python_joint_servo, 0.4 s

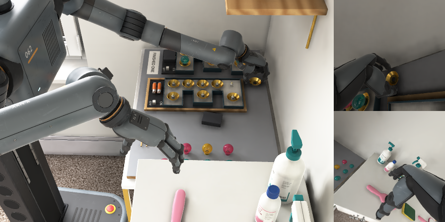R joints 72 111 -58 131 -92 61 -135, 450 -241 1162, -1 -1 -100, 100 1 -1, 96, tips 17 -13 122, 29 106 123, 6 107 125, -18 107 121. L joints 36 32 -26 47 18 -43 44, 713 431 816, 3 2 -100, -90 -44 -4, 26, tips 17 -17 123, 26 -76 125, 6 -44 73, -13 -40 65. Torso joints 727. Camera 586 -766 1850, -13 68 -72, 99 15 -3
right.servo_j([1.249, 1.936, -1.017, 2.281, -1.609, 1.072, -2.350])
right.gripper.move(0.096)
right.move_thumb(0.017, -0.013, 0.122)
right.move_index(0.029, 0.106, 0.123)
right.move_middle(0.006, 0.107, 0.125)
right.move_ring(-0.018, 0.107, 0.121)
left.servo_j([0.624, 0.558, -0.460, 0.812, 0.308, -0.753, 0.775])
left.gripper.move(0.026)
left.move_thumb(0.017, -0.017, 0.123)
left.move_index(0.026, -0.076, 0.125)
left.move_middle(0.006, -0.044, 0.073)
left.move_ring(-0.013, -0.040, 0.065)
torso.move(0.727)

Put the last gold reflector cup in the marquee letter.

right.servo_j([1.249, 1.937, -1.017, 2.282, -1.608, 1.071, -2.350])
right.move_index(0.029, 0.106, 0.124)
left.servo_j([0.600, 0.583, -0.440, 0.897, 0.310, -0.809, 0.773])
left.gripper.move(0.024)
left.move_thumb(0.017, -0.018, 0.123)
left.move_index(0.026, -0.074, 0.124)
left.move_middle(0.006, -0.044, 0.074)
left.move_ring(-0.013, -0.040, 0.066)
